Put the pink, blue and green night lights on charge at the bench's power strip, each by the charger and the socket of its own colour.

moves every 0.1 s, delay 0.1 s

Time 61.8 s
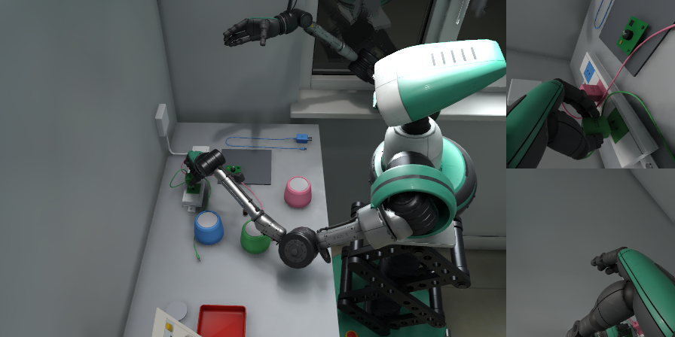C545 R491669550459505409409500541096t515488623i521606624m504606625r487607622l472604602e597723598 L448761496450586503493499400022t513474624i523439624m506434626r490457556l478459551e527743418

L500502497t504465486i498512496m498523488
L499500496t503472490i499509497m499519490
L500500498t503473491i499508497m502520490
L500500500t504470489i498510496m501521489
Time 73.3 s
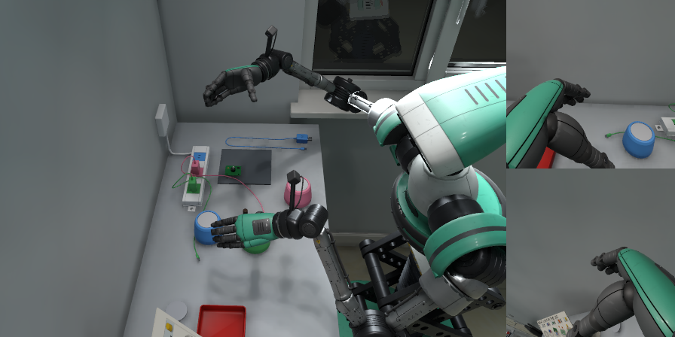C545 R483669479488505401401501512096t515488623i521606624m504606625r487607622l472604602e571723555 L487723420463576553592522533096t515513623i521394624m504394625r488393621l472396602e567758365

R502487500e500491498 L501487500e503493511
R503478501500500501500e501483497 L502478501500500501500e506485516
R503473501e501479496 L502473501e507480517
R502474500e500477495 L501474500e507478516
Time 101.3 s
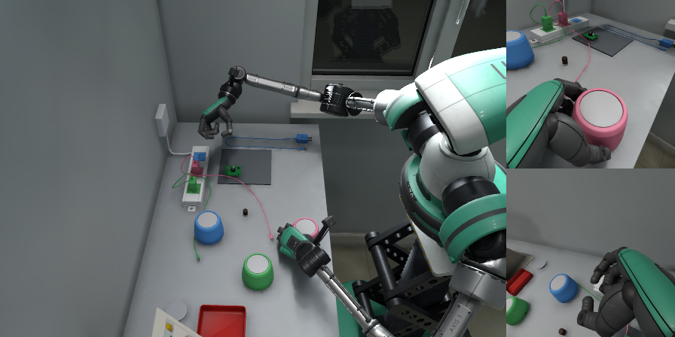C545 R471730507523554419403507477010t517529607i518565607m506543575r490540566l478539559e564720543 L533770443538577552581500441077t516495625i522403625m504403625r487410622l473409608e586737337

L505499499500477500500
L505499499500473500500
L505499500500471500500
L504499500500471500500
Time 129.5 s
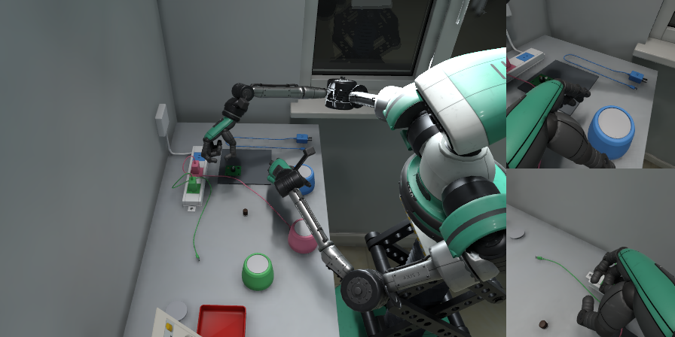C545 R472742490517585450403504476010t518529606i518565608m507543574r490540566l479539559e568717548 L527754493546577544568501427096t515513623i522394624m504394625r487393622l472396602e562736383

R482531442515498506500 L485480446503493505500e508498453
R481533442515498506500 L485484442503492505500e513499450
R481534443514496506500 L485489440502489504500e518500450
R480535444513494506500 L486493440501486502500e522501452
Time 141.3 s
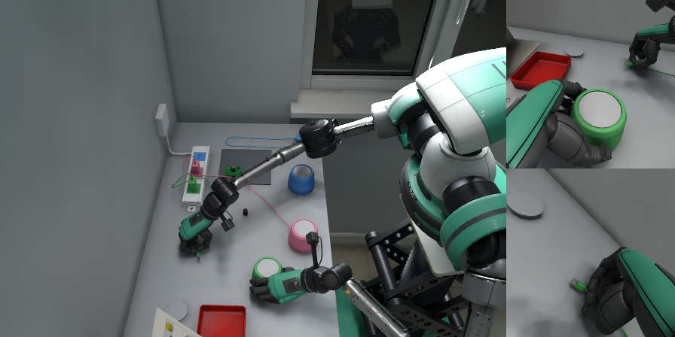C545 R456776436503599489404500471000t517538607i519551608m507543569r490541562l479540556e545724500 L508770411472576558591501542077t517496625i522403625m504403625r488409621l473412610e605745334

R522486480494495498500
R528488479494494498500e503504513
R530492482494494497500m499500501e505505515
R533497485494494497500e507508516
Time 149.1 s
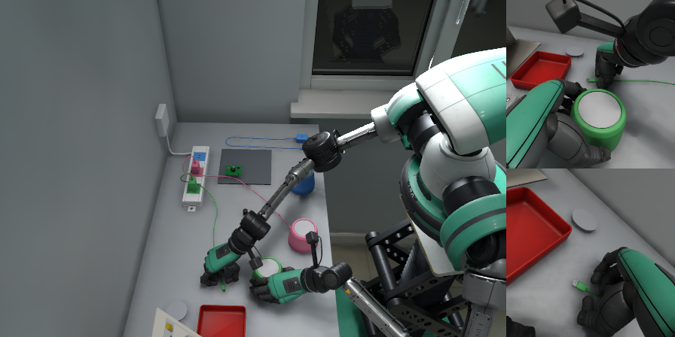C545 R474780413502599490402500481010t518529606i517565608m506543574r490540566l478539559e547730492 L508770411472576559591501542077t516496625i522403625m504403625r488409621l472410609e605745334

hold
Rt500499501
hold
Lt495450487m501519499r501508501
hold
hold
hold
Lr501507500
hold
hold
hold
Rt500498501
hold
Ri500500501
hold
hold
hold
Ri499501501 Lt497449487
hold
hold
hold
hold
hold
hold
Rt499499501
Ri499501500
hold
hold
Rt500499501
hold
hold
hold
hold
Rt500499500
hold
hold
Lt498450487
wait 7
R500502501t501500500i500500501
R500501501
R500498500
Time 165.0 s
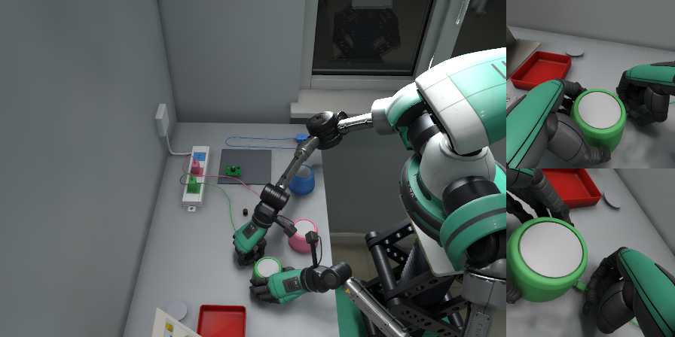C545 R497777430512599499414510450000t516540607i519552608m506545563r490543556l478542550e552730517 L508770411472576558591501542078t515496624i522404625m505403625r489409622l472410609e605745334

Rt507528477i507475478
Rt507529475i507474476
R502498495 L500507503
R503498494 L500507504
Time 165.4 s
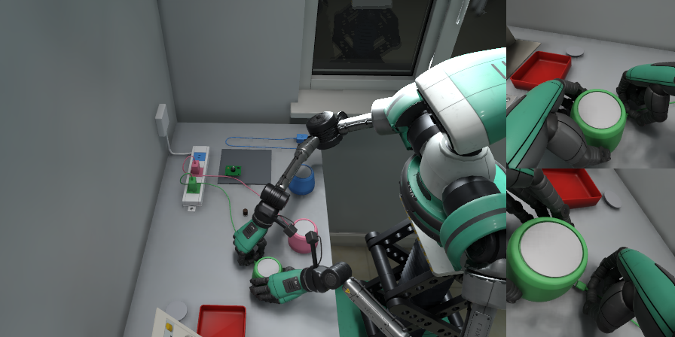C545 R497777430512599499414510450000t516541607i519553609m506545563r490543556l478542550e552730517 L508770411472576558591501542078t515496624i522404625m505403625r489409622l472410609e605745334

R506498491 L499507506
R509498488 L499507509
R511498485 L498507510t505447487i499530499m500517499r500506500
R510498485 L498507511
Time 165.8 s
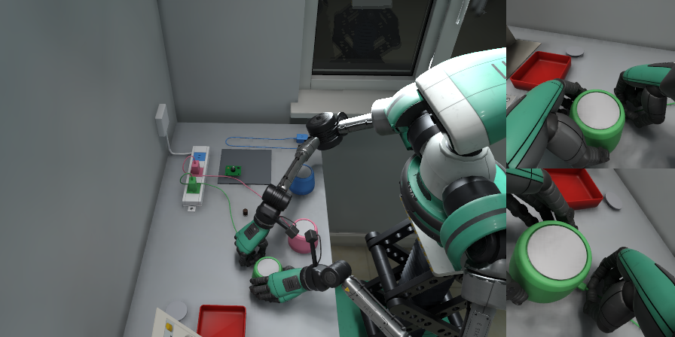C545 R498777429512599500414510451000t516542608i519553609m506545563r490543556l478542550e552730517 L508769412472577558590500543078t513496624i521404625m504403625r488408622l472410609e604746335

R510499485 L498507511
R509499486 L498507510
R504500491t508528474i507472474 L499508506
R500501496 L501508501
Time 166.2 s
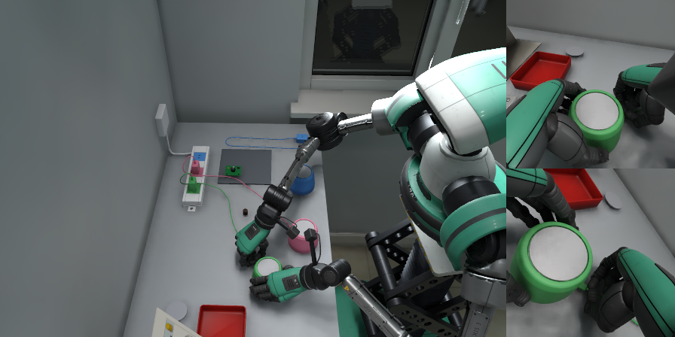C545 R498777429512599500413510451000t515542607i519554609m506545563r490543556l478542550e552730517 L508769412472577557590500543078t513496624i520404625m503403625r487408621l472410609e604746336

R497501500 L501509500
R495501502 L500508499
R496501503
Rt507526477i506474477 Lt501448486r500507500
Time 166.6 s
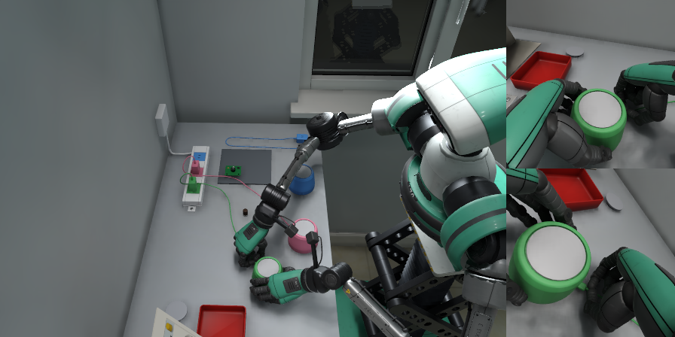C545 R497777429512599499414510449000t515542608i519553609m506545563r490543556l478542550e552730517 L508770411472576558591501542077t518496624i522404625m504403625r488409621l472410609e605745335

Rt508528474i507472474
L501507500
hold
L500504500t499448486i498531499
Rt508528475i507473475 L500501500t498460493i499524501m500513500r500505500
Rt506521483i505480482m500499502r500499502l500499501 Lt499486500i500508501m500504500r500502500l500499500
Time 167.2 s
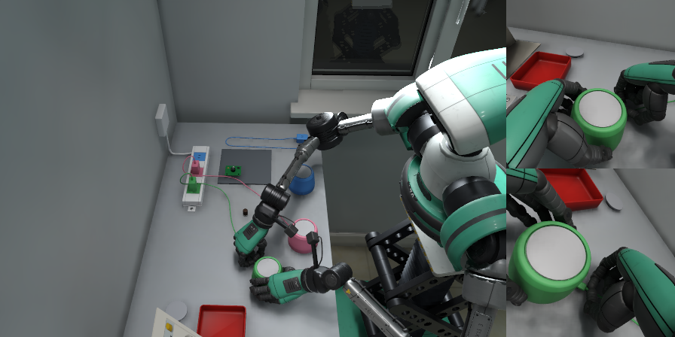C545 R497777429512599499414510449000t515542607i519553609m506545563r490543556l478542550e552730517 L508770411472576558591501542077t518496624i522403625m505403625r488410621l472410609e605745335

R498500502t503505494i501495494m500497505r500499503l501499503 L501501500t501500500i500499500m500499500r500499500
Rt502491499i499508499m500500507r500498508l501498507 L501501499t501501500i500499500m500499500r500499500l500499500
Rt502489500i499510500m500500506r500498507l501499505 Lt500501500i500498500m500498500r500498500l500498499
Rt502488501i499511501 Lt500501500i500498500m500498500r500497500l500498499
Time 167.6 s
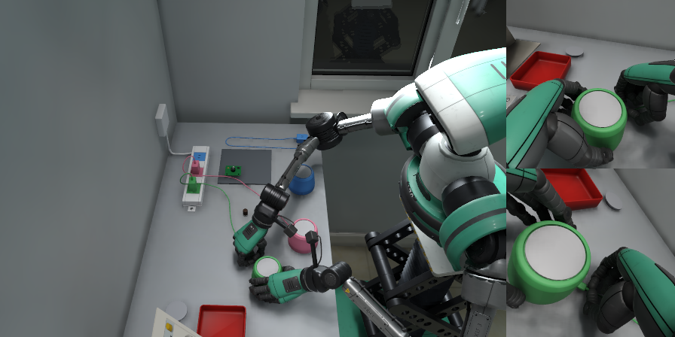C545 R497777429512599499414510449000t517540606i519554607m506543568r490542560l478540554e552730517 L508770411472577558591501542082t519498624i522401625m505401625r487408621l472409609e605745335

Rt500495500i499504500m500500502r500500502l500500502 Lt499504499i500496500m500495500r500494500l500494498
Rm500500502r500500502 Lt498511499i499493499m500493500r500490500l499489496
Rt500501500i500499500m500500502l500500502 Lt498514498i499495499r500491500l499487494
Rt500501500m500500502 Lt498510499i499499500r500493500
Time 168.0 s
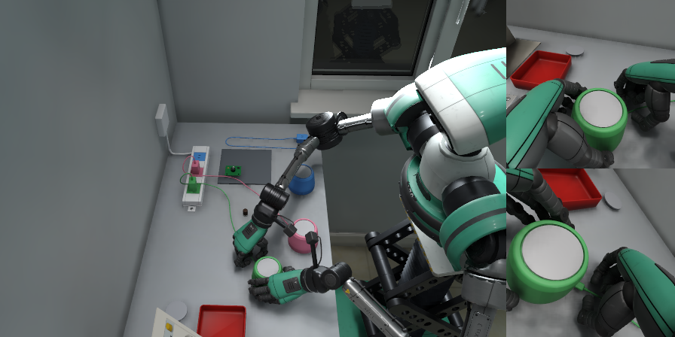C545 R497777429512599499414510450008t518530606i518564608m506543572r490540565l478539558e552730517 L508770411473577558591500542093t518504624i522395624m505396625r487401622l472405607e605745335

Rm500500502 Lr500495500l500495497
Lt499500500
hold
hold
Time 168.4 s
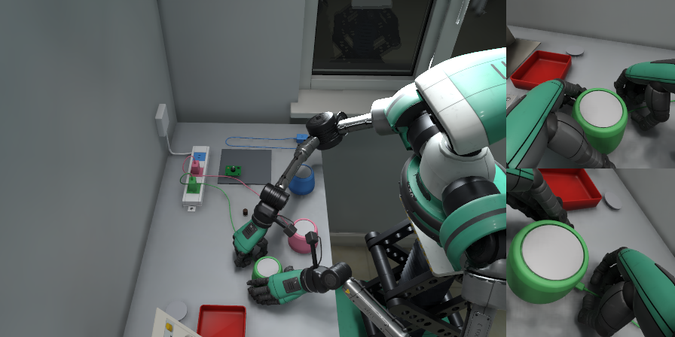C545 R497777429512599499414510450007t518531606i518563608m506543574r490540566l478539559e552730517 L508770411473577558591500542096t516513623i521394624m504393625r487393622l472396602e605745335

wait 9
R501499500
hold
hold
R500500500
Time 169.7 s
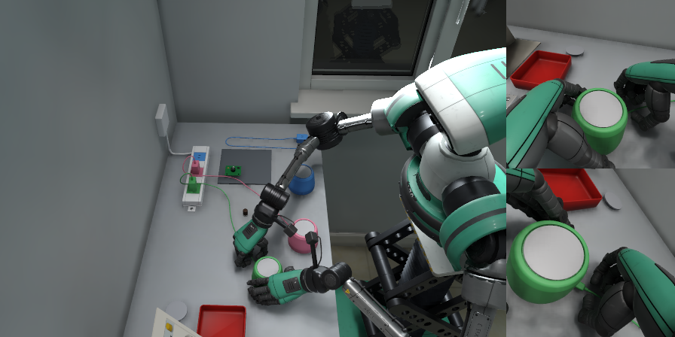C545 R497777429512599499414510450007t518531606i518563608m506543574r490540566l478539559e552730517 L508770411473577558591500542096t515513623i521394624m504393625r487393622l472396602e605745335

hold
Rt500498500i500501500
R499497501i500502500 L501496498
R498493503 L503490494
R496487507497499497500 L506480489
R494482511492499493500e500491512 L508470485e502481482
R493476516484498492500 L504464488499502499500
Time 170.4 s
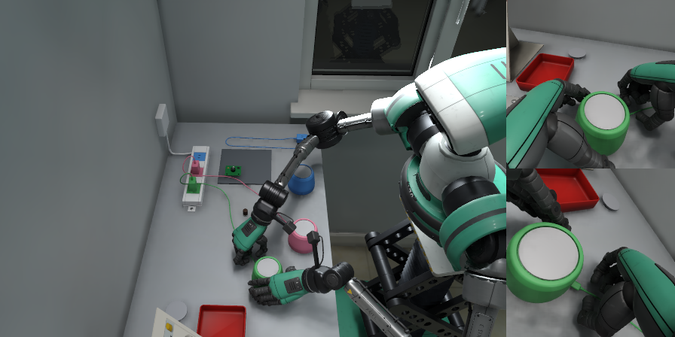C545 R496774430514599498415511449010t518529606i518565608m506543574r490540566l478539559e552729518 L509766409473577558591500542096t515513623i521394624m504393625r487393622l472396602e606743332

R496471518476497494500 L498461497498505499500
R505463519475495496500 L488464514497510498500
R516453518478493498500 L478468532496516498500
R527450519482491498500 L475474539497522500500
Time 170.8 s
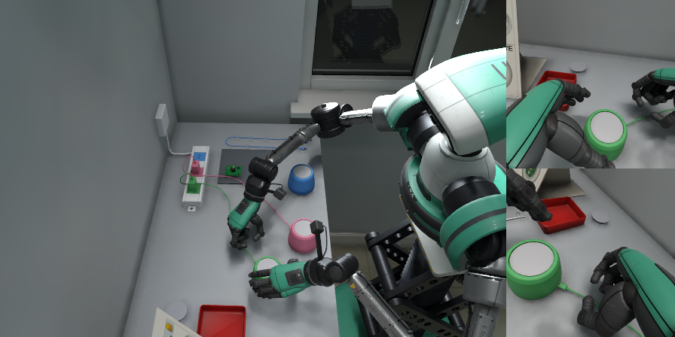C545 R496763436523593472418503443010t518529606i518565608m506543574r490540566l478539559e557728529 L509752407478578558593500536096t515513623i521394624m504393625r487393622l472396602e600737329

R534453523485489496500 L479478536498527504500
R540461529486489496500 L485482530500530507500
R544469536486490496500 L489484526503532509500
R547481543487491497500 L488488526504532507500
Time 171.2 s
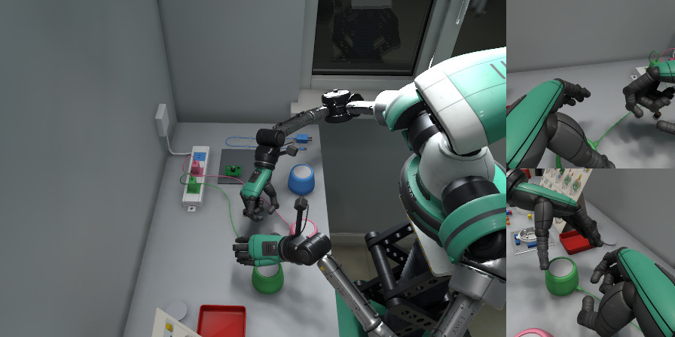C545 R508743445530584455426491434010t518529606i518565608m506543574r490540566l478539559e567724543 L501742422497580560600503501096t515513623i521394624m505393625r487393622l472396602e584735337

R548489547489491499500e554471543 L485491528503532504500
R542495541492492500500e548464535 L482497534501532499500
R532498532494493500500 L479502539498532496500
R519500519497495500500 L481505537496528495500
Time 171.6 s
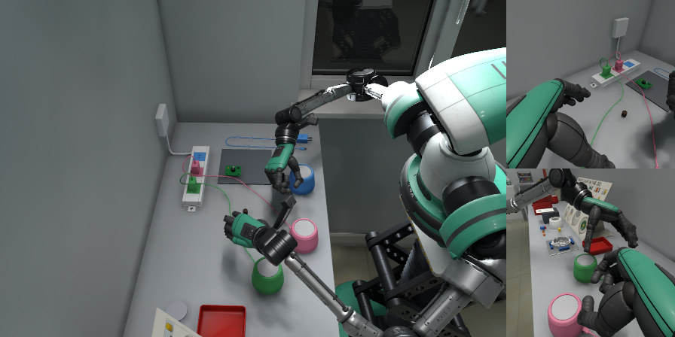C545 R527737461536576446433481428010t518529606i518565608m506543574r490540566l478539559e587714560 L496739434521578559590509457096t515513623i521394624m505393625r487393622l472396602e571731346

R508502509 L485504529495522496500
L491503516496512498500
L497501506498505499500
L500501499500500500500
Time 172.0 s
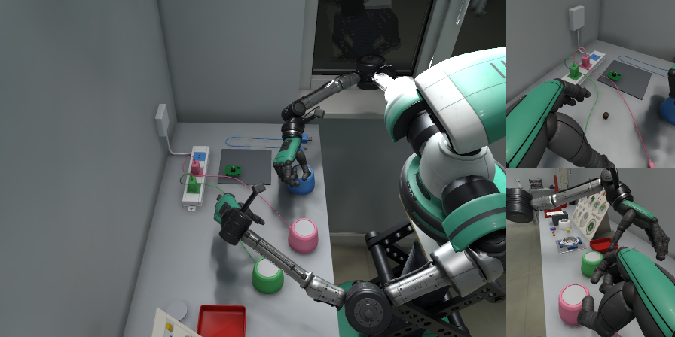C545 R531737467538575446436479426010t518529606i518565608m506543574r490540566l478539559e593707563 L491740446543579544572500430096t515513623i521394624m505393625r487393622l472396602e557723366

hold
hold
hold
hold
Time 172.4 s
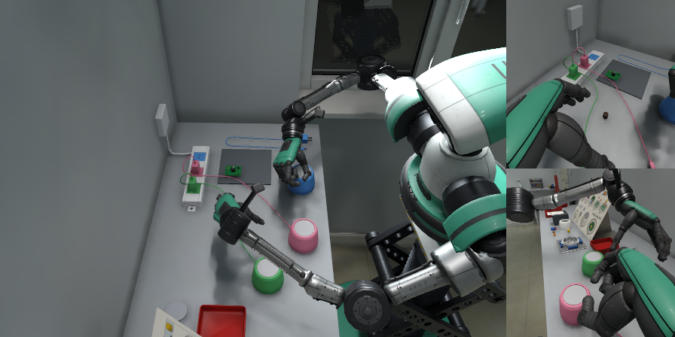C545 R532737466538575446436479426010t518529606i518565608m506543574r490540566l478539559e593707563 L491740446543579544571500430096t515513623i521394624m505393625r487393622l472396602e557723366

L500500500
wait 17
Ll500501501
Lr500501500
Li501500500r500519501l501507503
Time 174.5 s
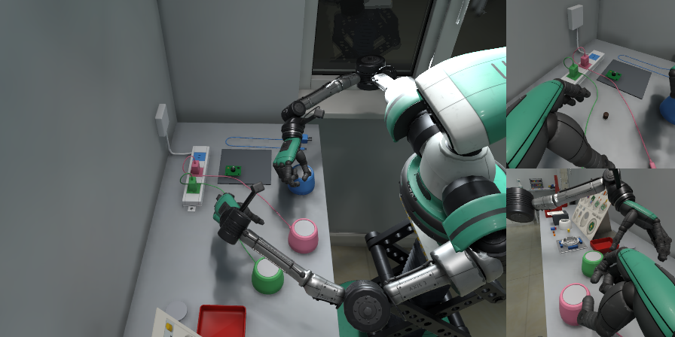C545 R532737466539575446436479426010t518529606i518565608m506543574r490540566l478539559e593707563 L491740446543579544572500430096t515513623i521394624m505393625r487393622l472396602e557723366

Li502500500m501500500r501548490l503533506
R500499500 Lm502500500r502561461l506558489
Lr502541450l506554460
Lr502515459l505528456
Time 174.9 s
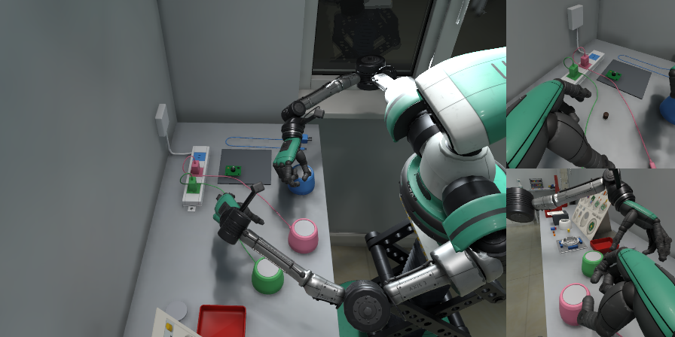C545 R532737466539575446436479426010t518529606i518565608m506543574r490540566l478539559e593707563 L491740446543579544572500430096t515513623i523396625m506393625r488445607l474435607e557723366

Ll501504474
Ll500498489
Ll500499496
Ll500499497 B500500499
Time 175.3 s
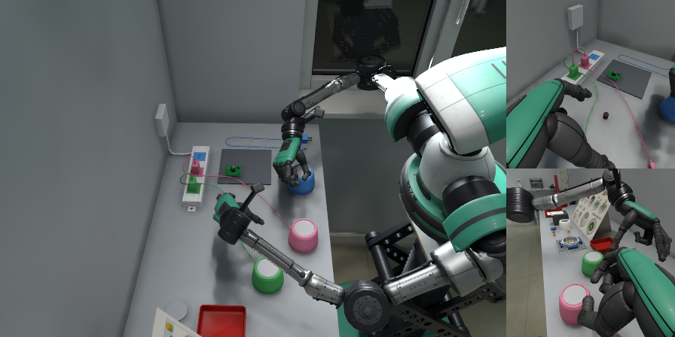C545 R532737466539575446436479426010t518529606i518565608m506543574r490540566l478539559e593707563 L491740446543579544572500430096t515513623i523396625m506393625r490460567l479461563e557723366

Ll500500499 B501498492
B501495479
B502491465
B502488452
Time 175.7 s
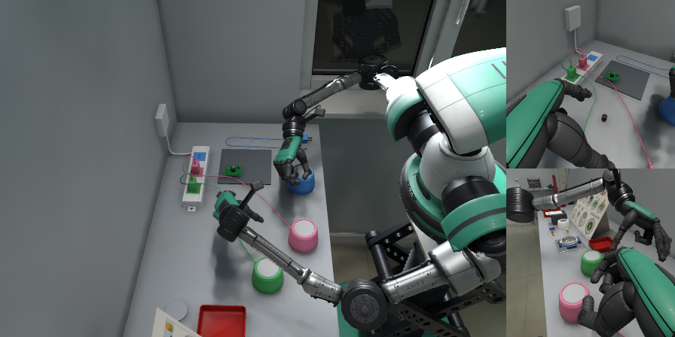C545 R532737469537575445435479427010t518529606i518565608m506543574r490540566l478539559e595707565 L490740449544579543570501429096t515513623i523396625m506393625r490460566l479461560e555723369

B503485442
B503483433
B504482426
B504481421
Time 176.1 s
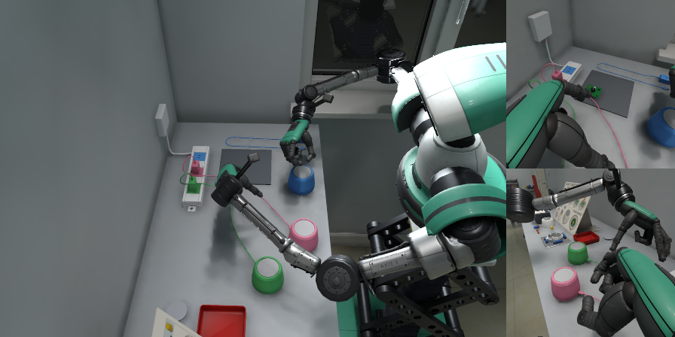C545 R536737489528575440424479438010t518529606i518565608m506543574r490540566l478539559e614707573 L492740476550579536558500419096t515513623i523396625m506393625r490460566l479461560e543723386

B504480418
B504480419
B504481421
B503482427
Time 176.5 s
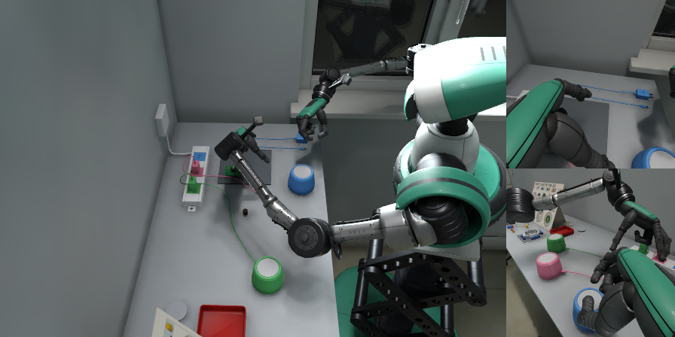C545 R548737516514575435412479457010t518529606i518565608m506543574r490540566l478539559e642707581 L502740514557579524538500407096t515513623i523396625m506393625r490460566l479461560e531723414

B503484434
B503486444
B503489455
B502492468
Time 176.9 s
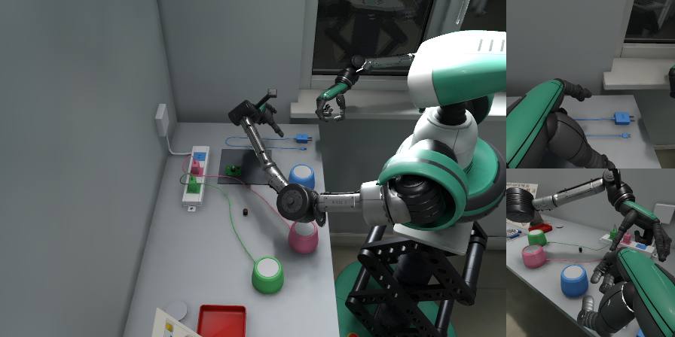C545 R562737536501575433406479475010t518529606i518565608m506543574r490540566l478539559e667707581 L517740543560579512520500402096t515513623i523396625m506393625r490460566l479461560e526723439

B501496482
hold
hold
hold
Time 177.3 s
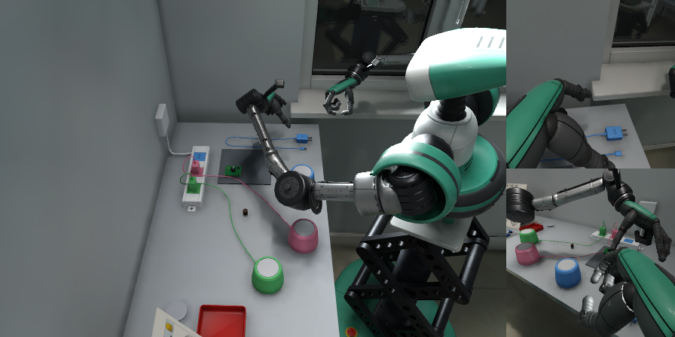C545 R568737542497575433404479481010t518529606i518565608m506543574r490540566l478539559e675707581 L523740551561579508513500401096t515513623i523396625m506393625r490460566l479461560e526723448

hold
hold
hold
hold
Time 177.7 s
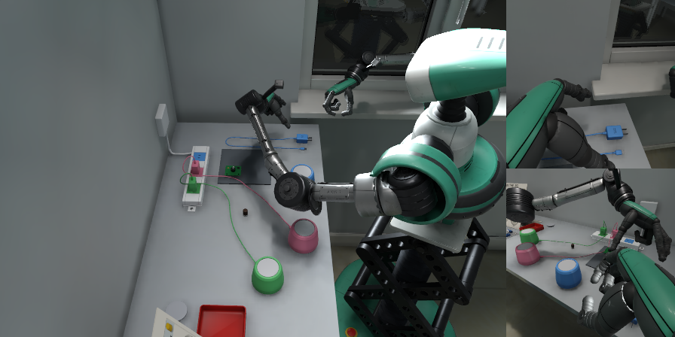C545 R567737542497575434404479480010t518529606i518565608m506543574r490540566l478539559e675707581 L522740551561579509514500401096t515513623i523396625m506393625r490460566l479461560e526723447

hold
hold
hold
hold
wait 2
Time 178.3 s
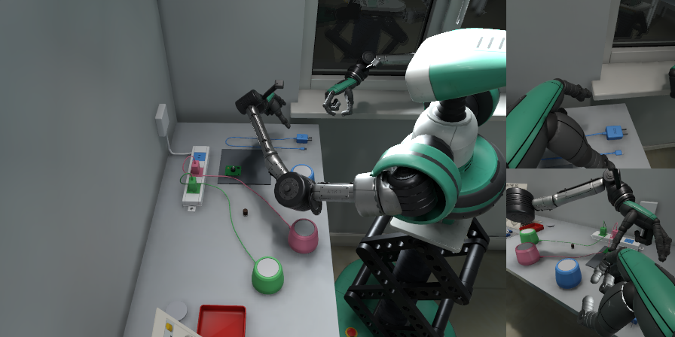C545 R567737542497575434404479480010t518529606i518565608m506543574r490540566l478539559e675707581 L522740551561579509514500401096t515513623i523396625m506393625r490460566l479461560e526723447

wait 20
L504506503500502501500t500491502i501502501m500504501
L508513507500504501500t500486502i501508501m500509501
L514522512500507501500t500484501i500511500m500512500
L517527516500509502500t500488500i500510499m500511499
L520530518500510503500t500489500i500509500m500511500
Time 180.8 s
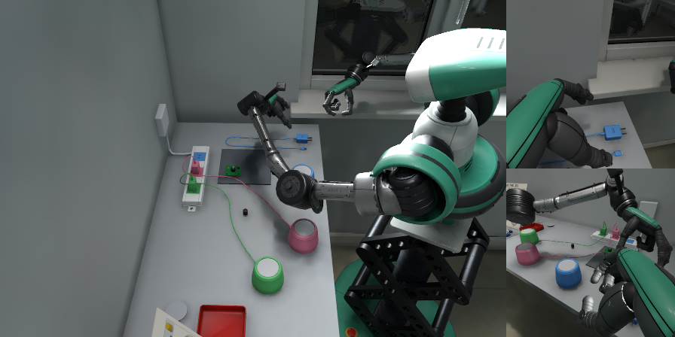C545 R567737542497575434404479480010t518529606i518565608m506543574r490540566l478539559e675707581 L525745553561579505508500400081t515499625i524405626m506402626r490460566l479461560e528724451

L520529517500509503500t500492500i500511500m500512500
L516524513500507502500t500492500i500511500m500512500
L511518509500506502500i500499500m500500499r500500499l500500499
L506509505t500487499i500501500m500502500r500500498l500500498
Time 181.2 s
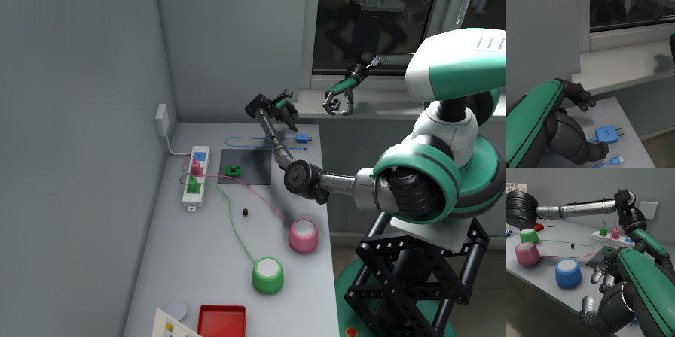C545 R567737542497575434404479480010t518529606i518565608m506543574r490540566l478539559e675707581 L533757560558581497495500400054t515487624i524419626m506417625r490460566l479461560e534724460

L502503502t500502500m500501500r499500500l501500500
L500500500t500496500i500507500m500506500r500500499l501500500
Lt500505500i500503500m500503500r500500501l500500501
L500502499t500502500
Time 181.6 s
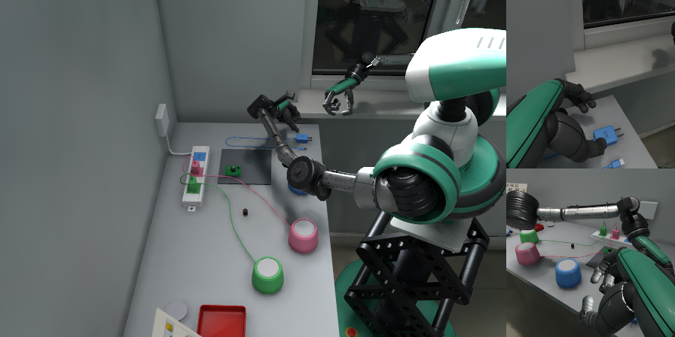C545 R567737542497575434404479480010t518529606i518565608m506543574r490540566l478539559e675707581 L534759561557582496492500400048t515482624i524420626m506420625r490460565l479461559e535724462

L501514499
L502526498
L505529498
L507524498
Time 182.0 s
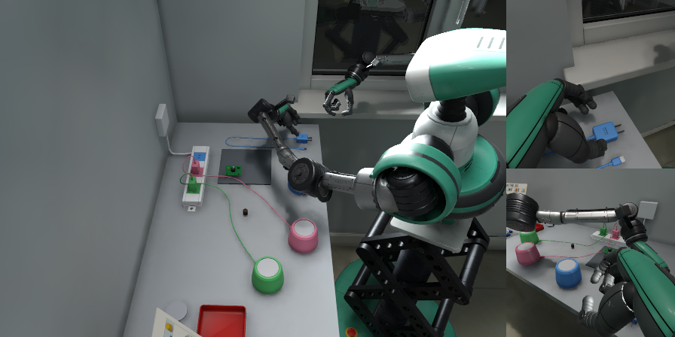C545 R567737542497575434404479480010t518529606i518565608m506543574r490540566l478539559e675707581 L534765560557582496492500400048t515484624i524422626m506421625r490460566l479461560e536726462

L510519499
L510515499
L507509499
hold
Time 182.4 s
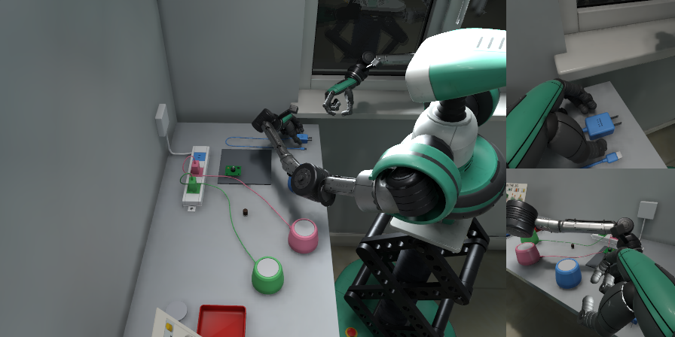C545 R567737542497575434404479480010t518529606i518565608m506543574r490540566l478539559e675707581 L538773560557582496492500400048t515484624i524422626m506421625r490460566l479461560e538730461

hold
Lt500498500i500503500m500502501
Lt500495500i500505500m500504501
Li500506500m500505500
Lt500496500i500506500m499505500
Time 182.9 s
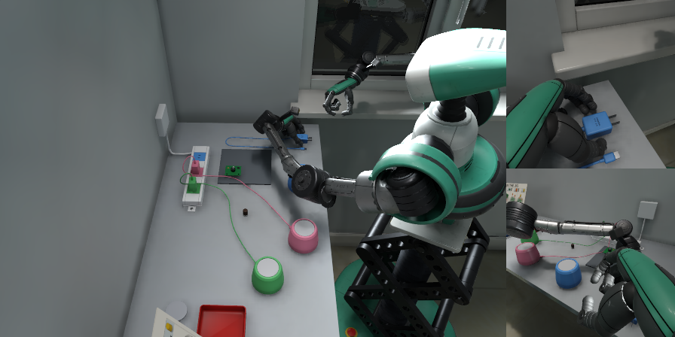C545 R567737542497575434404479480010t518529606i518565608m506543574r490540566l478539559e675707581 L539774560557582496493500400044t515482624i524424626m507422625r490460566l479461560e539731461

Lt500496500i500506500m499505500
Lt500496500i500506500m500505500
Lt500496500i500506500m500505500
Lt500496500i500506500m500505500
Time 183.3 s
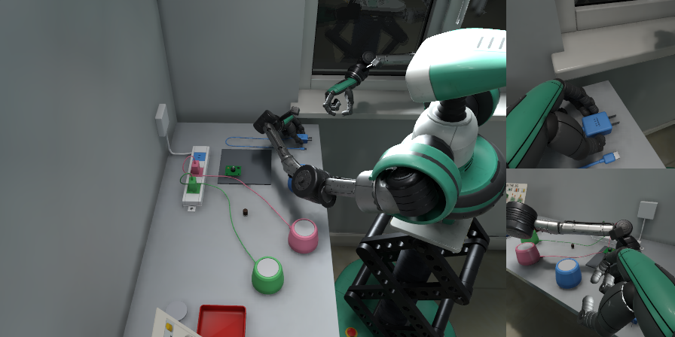C545 R567737542497575434404479480010t518529606i518565608m506543574r490540566l478539559e675707581 L539774560557582496493500400032t515477624i524432626m507428625r490460566l479461560e539731461

Lt500501500i500501500m499505500
Li500500499m499505500
Lm500505500
Lm500505500
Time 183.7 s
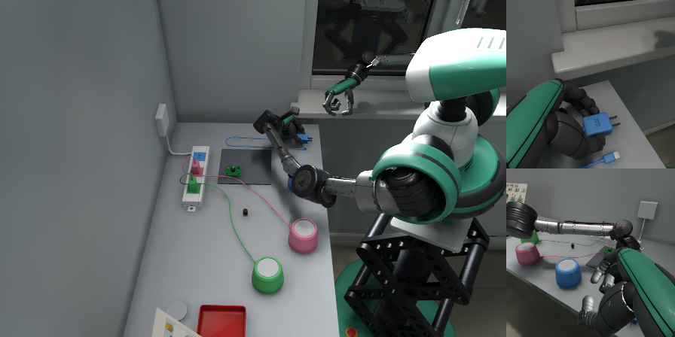C545 R567737542497575434404479480010t518529606i518565608m506543574r490540566l478539559e675707581 L539774560557582496493500400030t515478625i524433626m506433625r490460566l479461560e539731461

Lt500497500i500501500m500501500
Lt500488498i499505499m499503498r500500499l500500499
Lt501480495i499508498m499507497r500500497l501500497
Lt502477493i498511497m499510496
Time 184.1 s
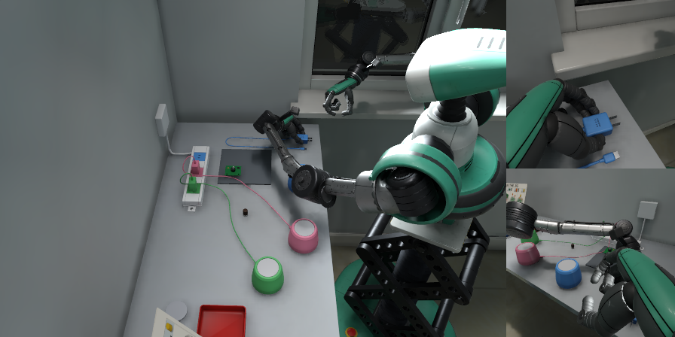C545 R567737542497575434404479480010t518529606i518565608m506543574r490540566l478539559e675707581 L539774560557582496492500400027t515476625i524434625m506434625r490460565l478461559e539731461

Lt502479494r500500497l501499497
Lt502479494i498512497m499511496r500500497
Lr500500497l500500498
Lr500500497l500500498
